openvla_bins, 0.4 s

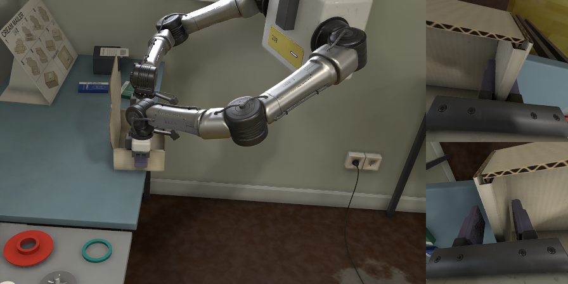R -238 -80 1714, -10 76 64, 6 65 -76, 44. L -221 61 1520, -10 82 56, 7 57 -82, 9. Base. Camera 965, 10 -82 -57

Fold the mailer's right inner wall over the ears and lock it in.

128 128 128 128 128 128 119 128 128 128 128 128 128 22 128 128 128
